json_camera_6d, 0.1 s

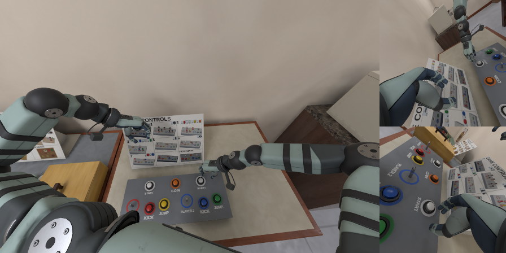R 85 235 611, 0 72 69, -92 -26 28, 35, tips 13 16 105, 20 64 106, 5 63 106, -8 34 56. L -189 45 496, 12 75 65, -85 41 -32, 34, tips 13 -16 105, 20 -62 106, 5 -62 106, -8 -34 55. Base. Head 16 49. Camera 1518, 0 -65 -76
{"right": {"position": [0.085, 0.235, 0.611], "rotation": [-0.382, 0.637, -0.669, -0.924, -0.262, 0.278], "gripper": 0.035, "thumb": [0.013, 0.016, 0.105], "index": [0.020, 0.064, 0.106], "middle": [0.005, 0.063, 0.106], "ring": [-0.008, 0.034, 0.056]}, "left": {"position": [-0.189, 0.045, 0.496], "rotation": [0.508, 0.515, -0.690, -0.853, 0.411, -0.321], "gripper": 0.034, "thumb": [0.013, -0.016, 0.105], "index": [0.020, -0.062, 0.106], "middle": [0.005, -0.062, 0.106], "ring": [-0.008, -0.034, 0.055]}, "base": [0.000, 0.000, 0.000], "head": [0.280, 0.858]}

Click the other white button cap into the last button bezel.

{"right": {"position": [0.095, 0.218, 0.622], "rotation": [-0.513, 0.527, -0.677, -0.858, -0.332, 0.391], "gripper": 0.034, "thumb": [0.013, 0.016, 0.105], "index": [0.020, 0.063, 0.106], "middle": [0.006, 0.063, 0.106], "ring": [-0.008, 0.034, 0.056]}, "left": {"position": [-0.219, 0.057, 0.510], "rotation": [0.570, 0.379, -0.729, -0.798, 0.467, -0.381], "gripper": 0.034, "thumb": [0.013, -0.016, 0.105], "index": [0.020, -0.063, 0.106], "middle": [0.005, -0.063, 0.106], "ring": [-0.008, -0.034, 0.055]}, "base": [0.000, 0.000, -0.001], "head": [0.277, 0.858]}
